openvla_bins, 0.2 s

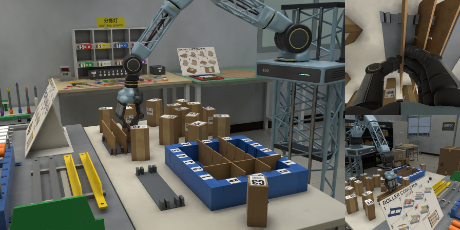R -198 45 1673, -7 97 22, -93 1 -36, 0, tips 0 -11 175, 30 10 178, 0 10 178, -30 10 178. Camera 548, -2 -97 -25

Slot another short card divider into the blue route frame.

128 113 124 128 128 128 0 128 128 128 128 128 128 128 127 128 128 128 128
